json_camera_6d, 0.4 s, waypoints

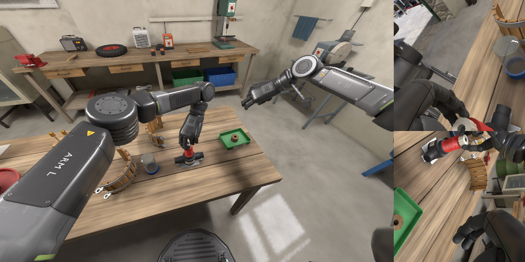R 258 -121 604, 4 19 98, -97 22 -1, 50, tips 15 14 124, 24 79 125, 6 79 125, -10 40 66, -22 39 60. L -37 51 566, 0 70 71, 44 -64 63, 24, tips 15 -27 124, 25 -66 126, 5 -65 125, -10 -43 56, -22 -41 51. Base. Head -4 42. Camera 585, 0 -70 -72
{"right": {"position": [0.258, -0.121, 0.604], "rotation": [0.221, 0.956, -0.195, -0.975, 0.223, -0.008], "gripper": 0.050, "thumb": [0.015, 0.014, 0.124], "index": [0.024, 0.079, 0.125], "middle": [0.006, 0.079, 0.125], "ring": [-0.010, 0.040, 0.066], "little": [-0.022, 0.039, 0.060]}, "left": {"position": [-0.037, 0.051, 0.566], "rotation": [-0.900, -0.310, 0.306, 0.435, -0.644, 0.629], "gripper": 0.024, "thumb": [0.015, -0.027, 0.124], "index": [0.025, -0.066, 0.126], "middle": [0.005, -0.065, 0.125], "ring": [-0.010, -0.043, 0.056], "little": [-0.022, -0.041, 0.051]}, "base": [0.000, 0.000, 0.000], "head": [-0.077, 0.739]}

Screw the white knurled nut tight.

{"right": {"position": [0.258, -0.121, 0.604], "rotation": [0.221, 0.956, -0.195, -0.975, 0.224, -0.008], "gripper": 0.050, "thumb": [0.015, 0.014, 0.124], "index": [0.024, 0.079, 0.125], "middle": [0.006, 0.079, 0.125], "ring": [-0.010, 0.040, 0.066], "little": [-0.021, 0.039, 0.059]}, "left": {"position": [-0.038, 0.050, 0.565], "rotation": [-0.966, -0.184, 0.180, 0.257, -0.690, 0.676], "gripper": 0.030, "thumb": [0.016, -0.023, 0.124], "index": [0.025, -0.069, 0.126], "middle": [0.005, -0.068, 0.125], "ring": [-0.010, -0.043, 0.056], "little": [-0.021, -0.041, 0.052]}, "base": [0.000, 0.000, 0.000], "head": [-0.077, 0.739]}
